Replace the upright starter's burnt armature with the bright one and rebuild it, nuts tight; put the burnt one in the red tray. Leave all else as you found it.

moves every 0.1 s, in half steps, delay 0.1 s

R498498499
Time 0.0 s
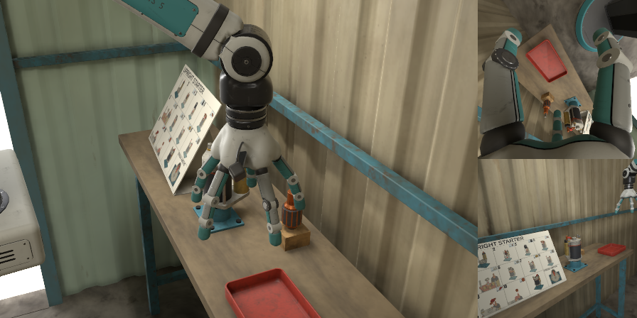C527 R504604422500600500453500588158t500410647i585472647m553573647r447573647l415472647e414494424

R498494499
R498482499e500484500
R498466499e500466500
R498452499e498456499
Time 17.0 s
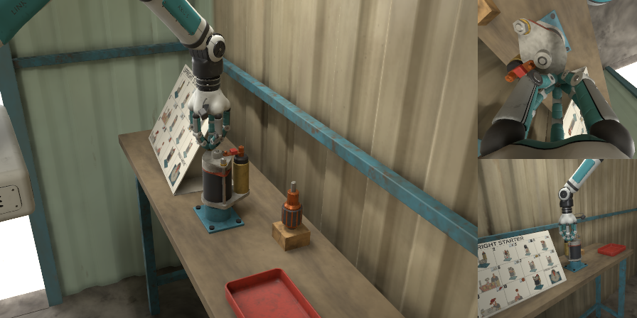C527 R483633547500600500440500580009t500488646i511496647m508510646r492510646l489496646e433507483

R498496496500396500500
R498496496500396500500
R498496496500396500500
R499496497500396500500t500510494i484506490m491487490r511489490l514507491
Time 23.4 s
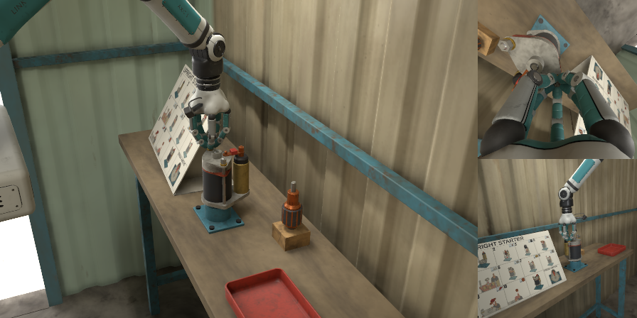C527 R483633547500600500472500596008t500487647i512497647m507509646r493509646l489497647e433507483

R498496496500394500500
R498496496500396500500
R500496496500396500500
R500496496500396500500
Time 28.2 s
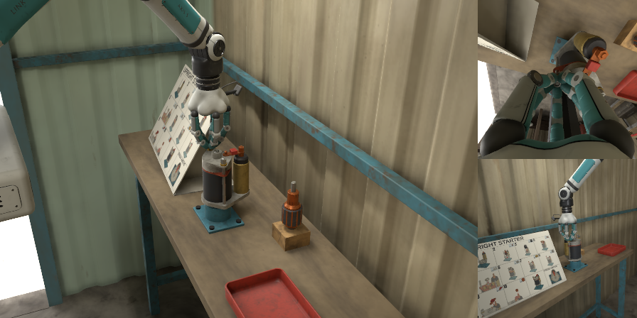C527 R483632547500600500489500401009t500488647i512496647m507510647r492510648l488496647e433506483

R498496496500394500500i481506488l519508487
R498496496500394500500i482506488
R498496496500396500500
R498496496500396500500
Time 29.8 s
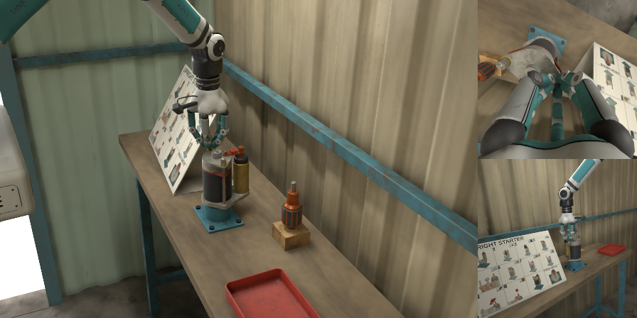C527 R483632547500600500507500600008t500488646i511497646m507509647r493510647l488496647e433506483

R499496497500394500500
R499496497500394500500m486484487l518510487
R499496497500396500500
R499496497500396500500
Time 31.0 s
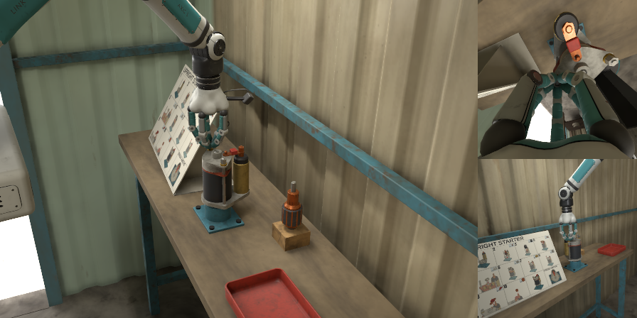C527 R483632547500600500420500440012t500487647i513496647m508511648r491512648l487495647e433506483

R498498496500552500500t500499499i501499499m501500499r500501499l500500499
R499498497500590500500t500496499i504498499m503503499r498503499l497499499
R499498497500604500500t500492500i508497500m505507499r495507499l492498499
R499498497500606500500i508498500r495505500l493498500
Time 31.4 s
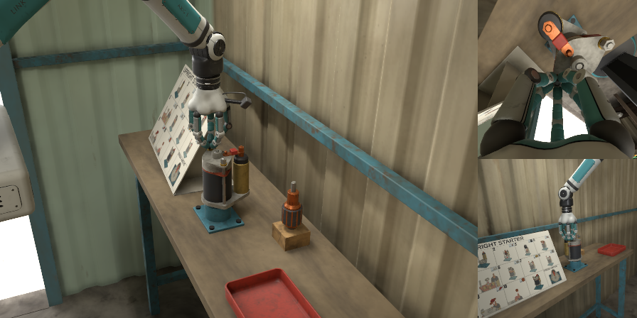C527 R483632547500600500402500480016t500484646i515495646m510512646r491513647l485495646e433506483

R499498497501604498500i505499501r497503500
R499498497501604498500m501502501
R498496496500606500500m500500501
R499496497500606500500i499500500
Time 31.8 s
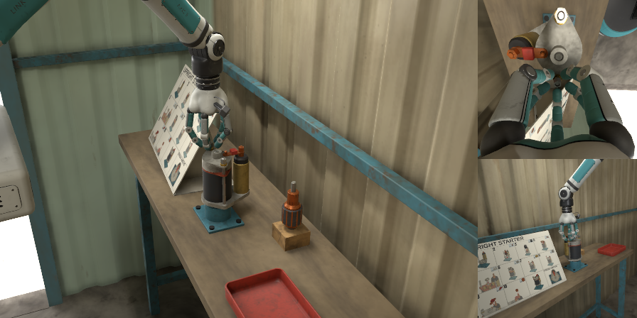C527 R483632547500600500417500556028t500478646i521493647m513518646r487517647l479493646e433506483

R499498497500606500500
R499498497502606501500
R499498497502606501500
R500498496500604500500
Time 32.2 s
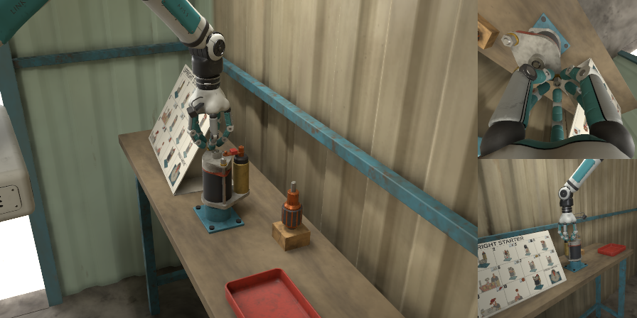C527 R483632547500600500483500599028t500478646i520494647m513518647r487517647l479493646e433506483

R498498496500604500500
R498498496500606500500
R499498497500606500500
R499498497500606500500
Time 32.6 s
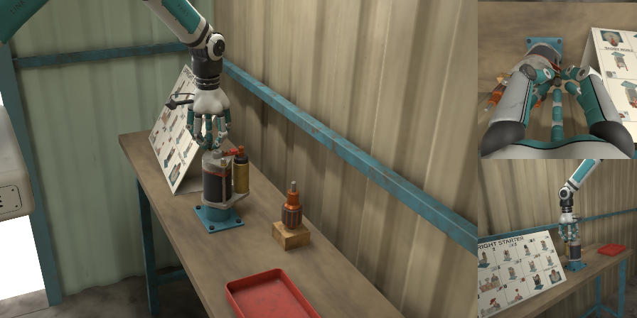C527 R483632546500600500559500581028t500478646i520494647m513518647r487517647l479493646e433506483

R499496497500606500500
R499496497500604500500
R499498497500604500500
R499498497500606500500
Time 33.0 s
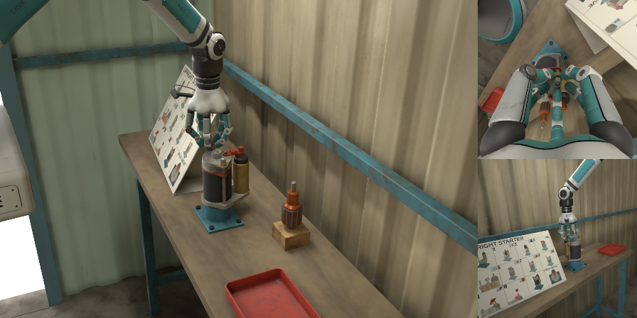C527 R483632547500600499599500514028t500478646i520494647m513517647r487517647l479493646e433506483

R499498497501606498500
R499498497501606498500
R498498496500604500500
R498496496500604500500t500502500i498501500m498498500r502498500l502501500
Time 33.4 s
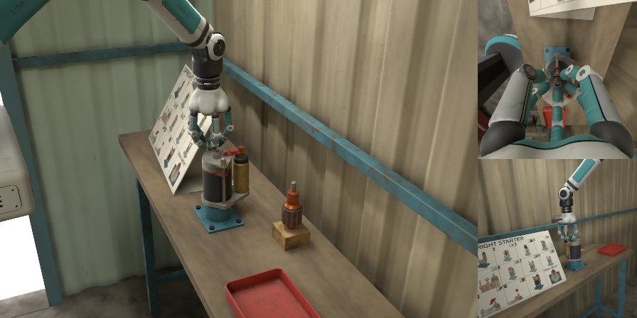C527 R483632547500600500579500438028t500478646i520494647m513517647r487517647l479493646e433507483

R499496497500606500500t500505500i495501500m497496500r503496500l504501500
R499498497501592498500m497495500r503496500
R499498497501552498500t500505500i495501500m497495500r503496500l504502500
Rt500505500i495502500m496495500r503496500l504502500
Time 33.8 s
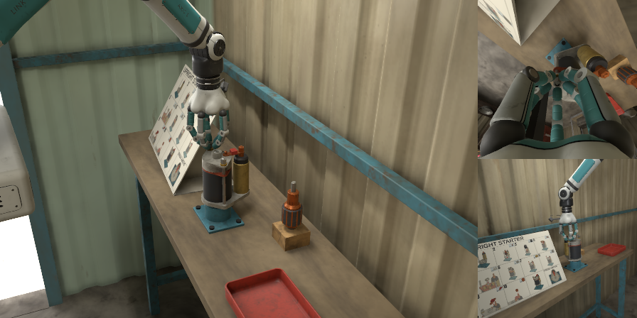C527 R483632547500600500520500402019t500482646i516494647m510514647r490514647l482494646e433507483

R499498497500502500500t500505500i495502500m496495499r503496500l504502500
Rt500505500i495502500m496495499r503495500l505501500
Rt500500499i494502499m499499499r501499499l505501500
R498498496502486501500t500502499i497501498m498497498r503497498l502501499
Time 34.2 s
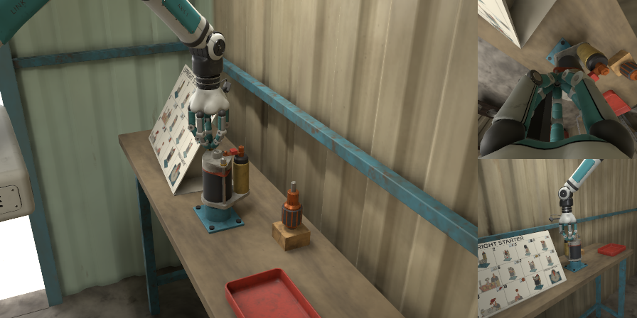C527 R483632547500600500517500401011t500487647i512496648m508510648r492511648l486496647e433507483

R498498496502448501500t500508496i490504493m493490493r507490493l509503494
R498498496500414500500t500513493i483505488m489484489r511484489l516505489
R498498496500400500500t500515491i480506486m487482486r512483486l519507487
R498496496500398500500r512483487l518507488
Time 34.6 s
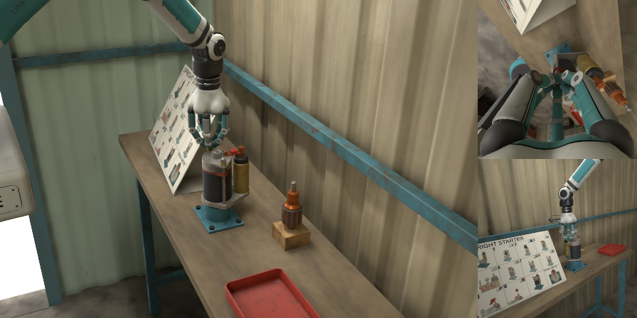C527 R483632547500600500559500419008t500488646i511497646m507509647r493510647l487496646e433506483

R498496496500398500500
R498496496500396500500t500513492i481505488m488484487
R498496496500396500500
R499496494500398500500
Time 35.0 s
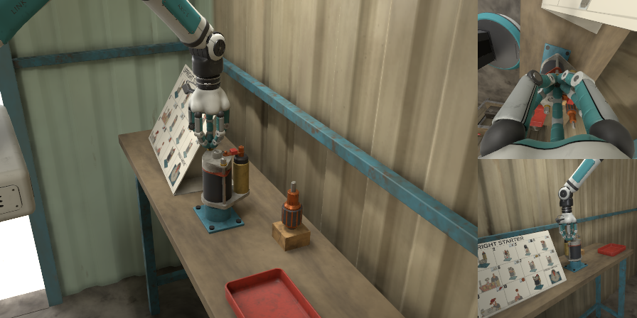C527 R483632547500600500599500484008t500488646i511497646m507509647r493510647l487496646e433506483

R499496494500398500500
R499496494500398500500
R499496494500398500500
R499496494500398500500
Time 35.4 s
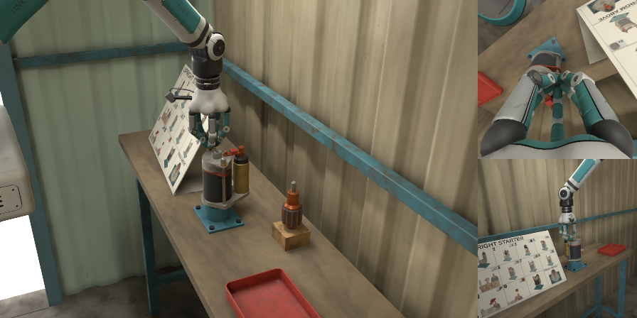C527 R483632547500600500582500558008t500488646i511497646m507509647r493510647l487496646e433506483

R500496496500398500500
R500496496500398500500
R500496496500398500500
R500496496500398500500
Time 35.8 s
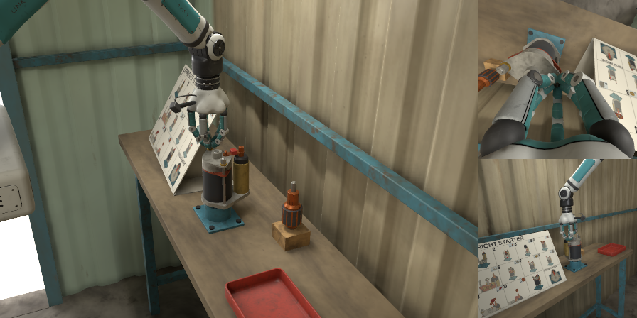C527 R483632547500600500518500598008t500488646i511497646m507509647r493510647l487496646e433506483

R499498497500398500500
R499498497500396500500
R499498497500396500500i481504488r510483487
R499498497501398498500
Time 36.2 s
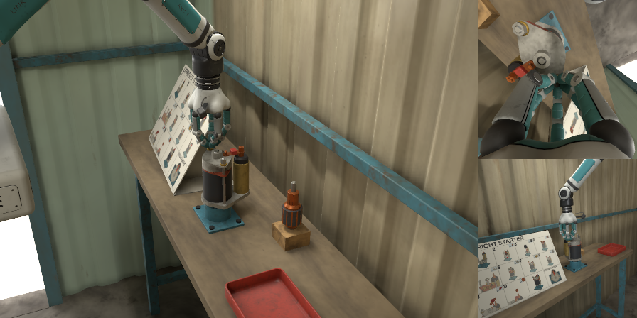C527 R483632547500600500443500582008t500488646i511497646m507509646r493510647l487496646e433506483

R499498497501398498500
R499496497500398500500
R499496497500398500500
R499498497500410500500
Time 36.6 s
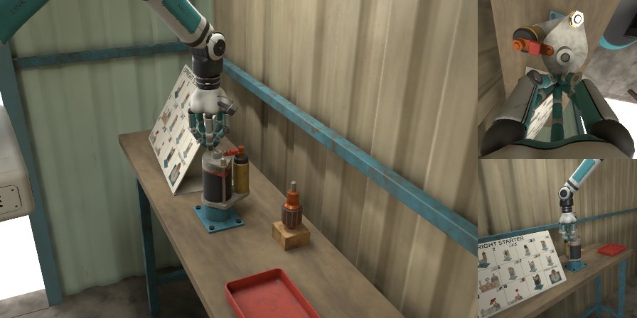C527 R483632547500600500402500519008t500488646i511496646m507509646r493510646l487496646e433506483

R499498497500450500500
R499498497501484498500
hold
hold
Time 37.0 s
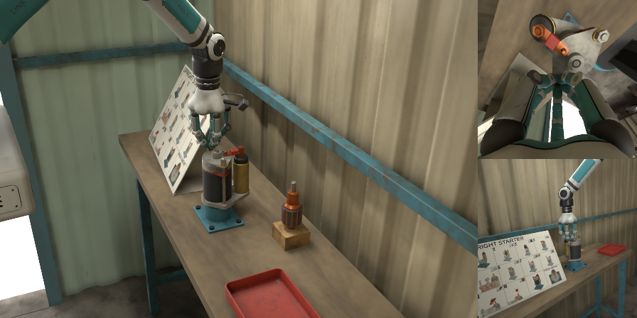C527 R483632547500600500401500486008t500488646i511496646m507509646r493510646l487496646e433506483

R499488497
R499478497500502500500
R498470496500510500500
R490468496500520500500
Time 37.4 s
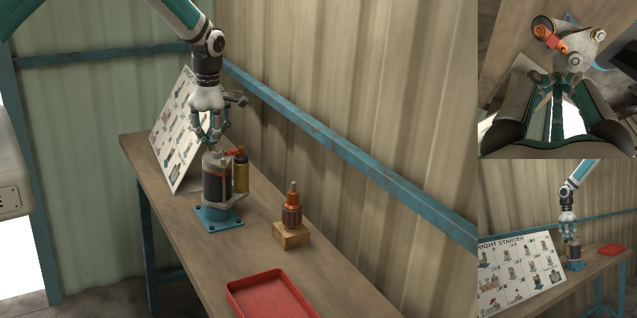C527 R483629547500600500401500487008t500488646i511496646m507509646r493510646l487496646e433505482

R473466498500540500500t500514492m488485488r510483488l519506487
R453472499500562500500
R442496499500578500500
R440524498500588500500
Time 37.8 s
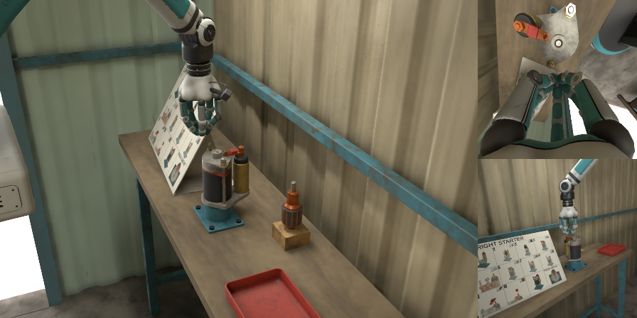C527 R476623547501600500403501524008t500488646i511496646m507509646r493510646l487496646e429500480

R450542497501594503500
R460550496501594503500
R469556497500594500500
R473558498500594500500
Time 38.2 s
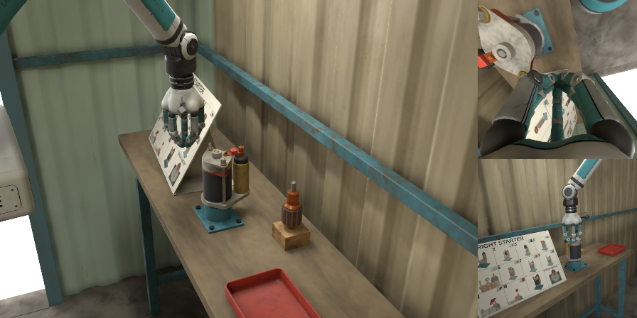C527 R466633547500600500441500581008t500488646i511496646m507509646r493510646l487496646e426500483

R476560497500594500500
R480564497500594500500
R485570498501594498500
R485580498501590498500
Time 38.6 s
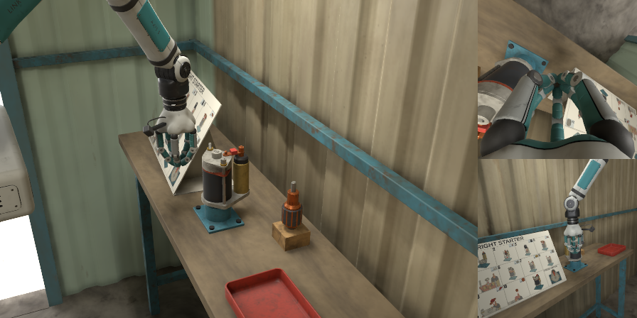C527 R461648547500600499509501600008t500488646i511496646m507509646r493510646l487496646e426507488

R486594496502566501500
R490602496502538501500i481504488r509483488l519508487
R495592497500518500500
R497574498
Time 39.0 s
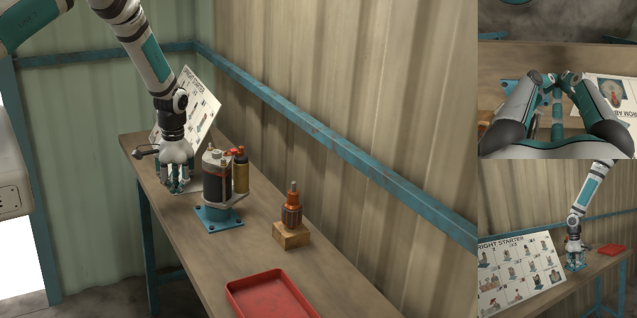C527 R459669547500600499550501587008t500488646i511496646m507509646r493510646l487496646e429521495

R498552496
R499534497t500511494i486503492m491489492r507487492l515505491
R499516497t500504498i495501497m497496497r502495497l505502497
R499506497503500499500t500499500i501500500m500501500r500501500l499500500
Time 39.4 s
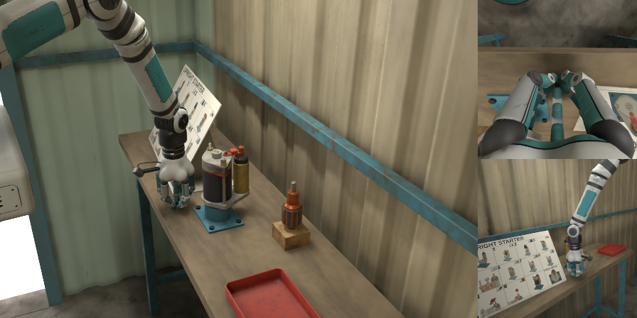C527 R459680547500600499550501586008t500487646i511496646m507509647r493510647l487496646e431531498

hold
Rt500499500m500501500r500501500
Ri500500499m501500500r499501500l500500499
Rt500497499i503499499m502502499r498502499l497499499
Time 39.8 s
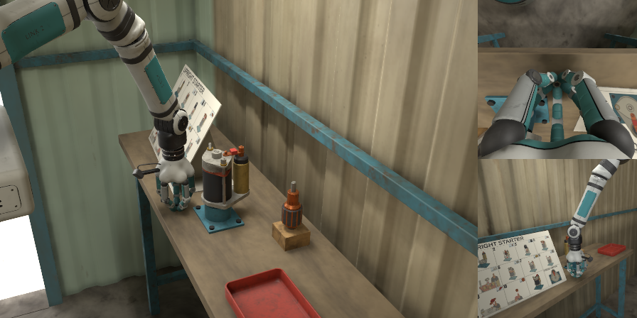C527 R459680547500600500551500586012t500486647i512496647m508510647r492511647l485495647e431532498

Rt500493499i508497499m505507499r495506499l493498499
Rt500490499i509497500m507509499r494508499l492497500
R499494497500504500500t500493501i506498501m504506501r496505501l495498501
R499484497500522500500t500498501l499499501
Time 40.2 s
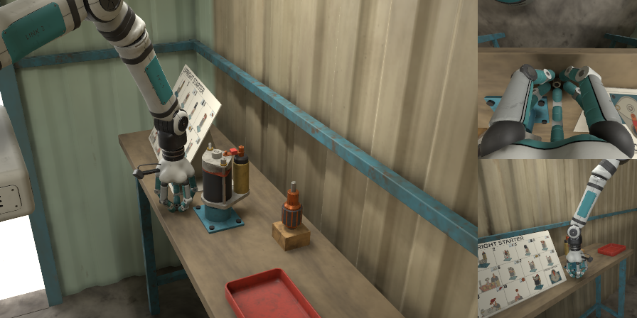C527 R459681547500600500551500586027t500478646i519494646m512517645r487517645l479493646e431532499

R499472497500542500500t500501501m500500501r500500501l501500501
R499458497500554500500t500503499i496501499m498497499r502497499l503501499
R499442497500564500500t500507497i490504495m494491495r507491495l510504495
R502412497500576500500t500501500i501500500m499500500r501500500l500501500
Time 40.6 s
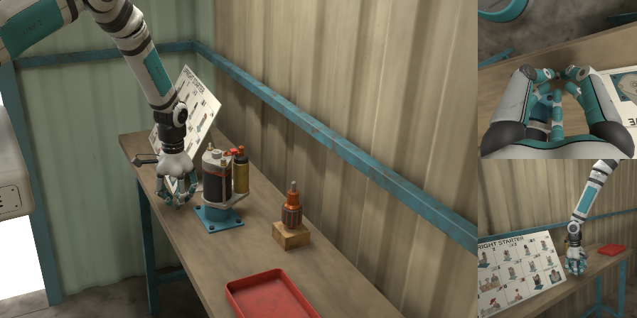C527 R459674547500600500576500565026t500479646i519494646m512517646r487517646l480493646e430528497

R503388495500584500500i503499501m501502501r499502501l498499501
R505376491500586500500
R509376489499588502500l498499501
R516376486499588502500
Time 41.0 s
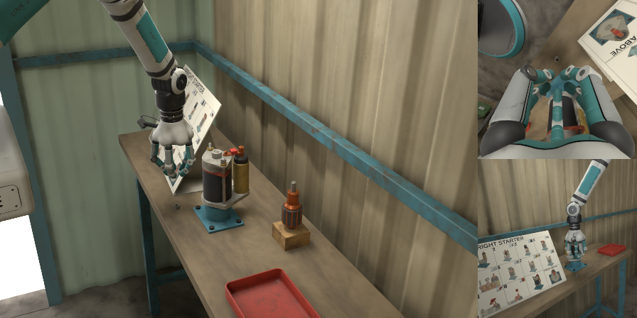C527 R460650546500600500600500507025t500479646i520494646m512517646r488517646l480493646e427511491

R522378483500586500500
R533382478500586500500
R545392469499588502500
R560412457499588502500
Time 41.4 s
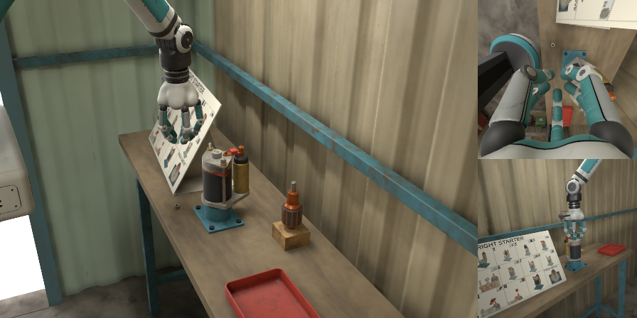C527 R466624542500600501583500444026t500479646i520493646m512517646r488517646l480493646e423495479

R574442449497586501500
R584488444498586499500
R585530442500586500500
R571562450500586500500
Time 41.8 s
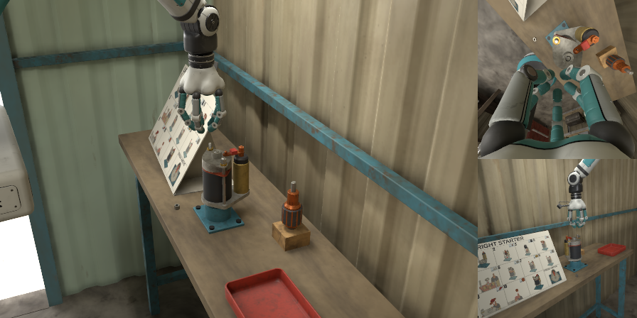C527 R483616531500600500531500405026t500479646i520493646m512517646r488517646l480493646e427491471

R553570464498584499500
R527556479498570499500
R508534491501552498500
R499520494501542498500
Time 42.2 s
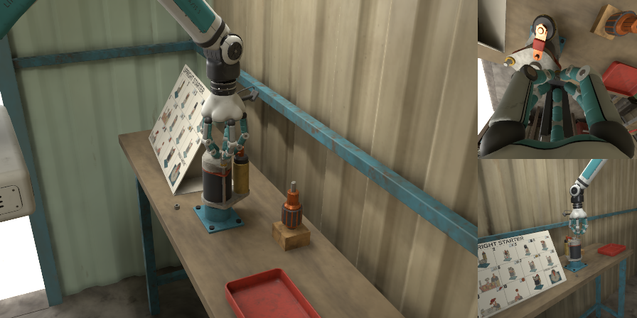C527 R493629525499600500474499403026t500479646i520493646m512517646r488517646l480493646e437498472

R498516496501538498500
R499512497501534498500
R499508497500530500500t500502500i499500500m499499500r501499500l501501500
R499504497500518500500t500505500i496501500m498497500r502496500l504501500
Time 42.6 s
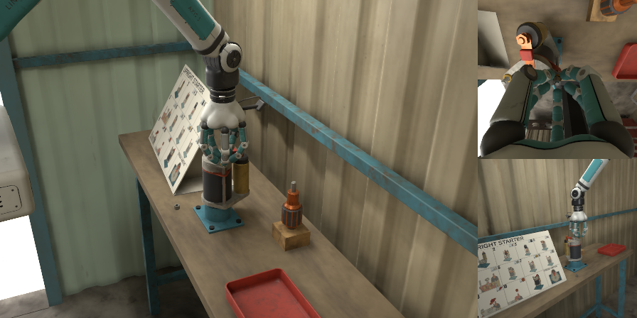C527 R492633525500600500448500415026t500479647i520493646m512517646r488517646l480493646e438500473

R499502497m498496500
Rt500505500i496502500m498496500r503496500l505501500
Rt500505500i496502500m497496500r503496500l505502500
Rt500505500i496502500m497496500r503496500l505502500
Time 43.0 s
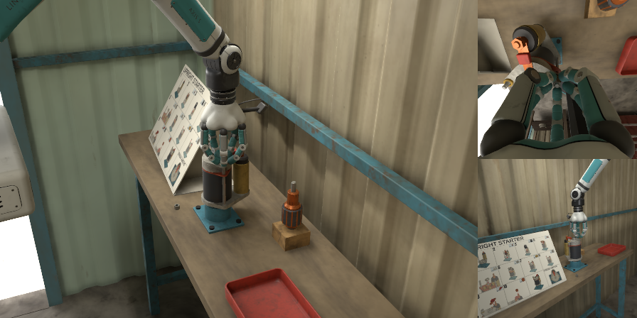C527 R492633525500600500444500417016t500485647i516495646m510513646r490513647l484495647e438501473

Rt500505500i496501500m497496500r503496500l505502500
R499498497500490500500t500500499i495501500m497496500r500500499l501500500
R499498497500452500500t500499499i495501500m500500499r500500499
R499498497500414500500i497501500m500500499
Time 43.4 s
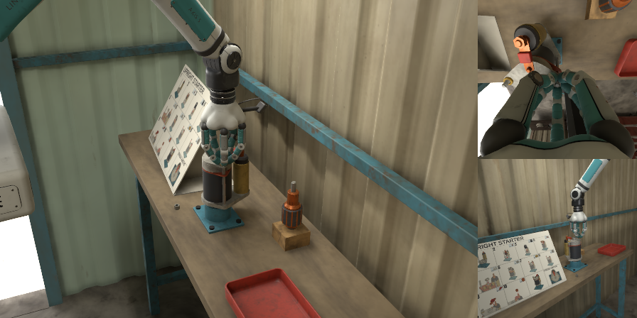C527 R492633525500600500450500413012t500487647i512496647m508511648r491512647l486495648e438501473

R498498496500398500500t500508497i494502496m495493495r506492496l510504495
R498498496500396500500t500513494i487504491m490486491r510486491l517508490
R498498496500396500500t500517491i481505486m487482487r513483487l522509485
R498496496500396500500r511484488l521509486
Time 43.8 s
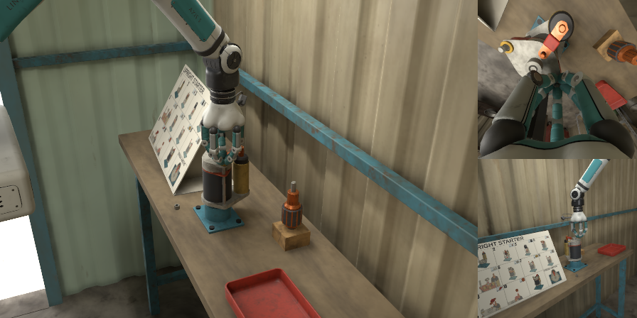C527 R492633525500600500524500403009t500488647i511497647m507510646r493510646l487495647e438501473

R498496496500394500500l521508486
R499496494500394500500t500515492m487485488r509483488l521507486
R499496494500396500500
R500496496500396500500
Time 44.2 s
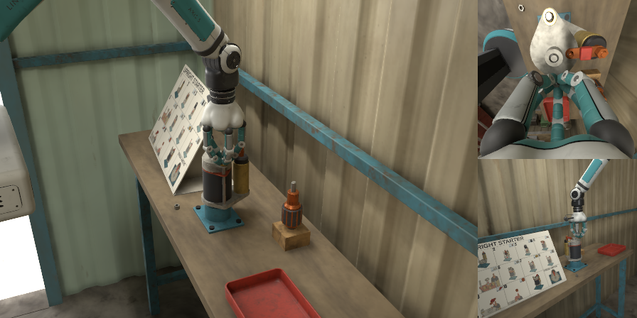C527 R492633525500600500586500449008t500488647i511497646m507509646r494511646l487496647e438501473

R500496496500396500500
R500496496500396500500
R500496496500396500500t500515491m487485487r508482488
R500496496500396500500
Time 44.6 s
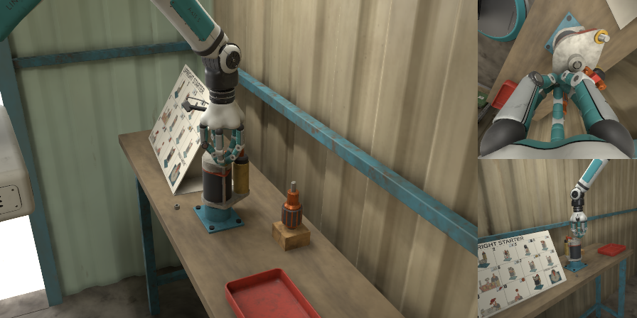C527 R492633525500600500597500526008t500488647i511497646m507509646r494511646l487496647e438501473

R500496496500394500500
R500496496500394500500
R500496496500396500500
R502496497500396500500
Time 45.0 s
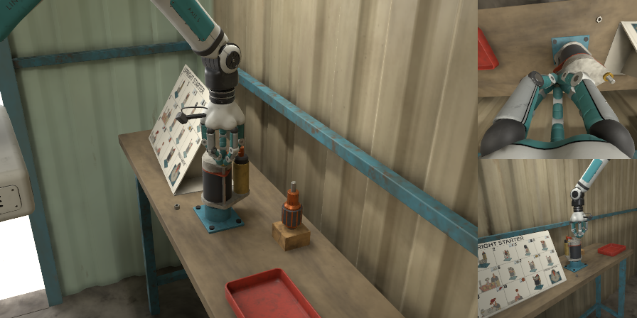C527 R492633525500600500549500587008t500488647i511497646m507509646r494511646l487496647e438501473

R502496497500396500500i482504488m486485487r507481488l521506486
R502496497500396500500
R502496497500396500500
R502496497501396498500
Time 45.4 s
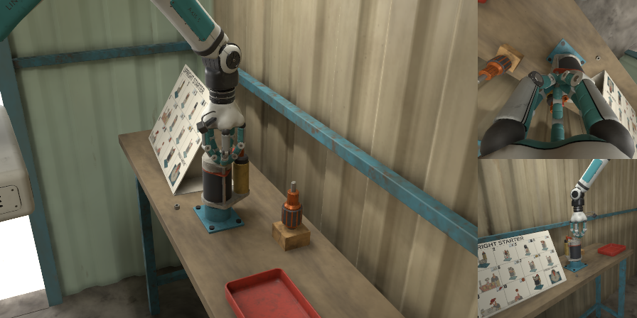C527 R492633525500600499472500596008t500488647i511497646m507509646r493510646l487495647e438501473

R501496498503396499500
R501496498500396500500
R501496498500394500500
R501496498500394500500
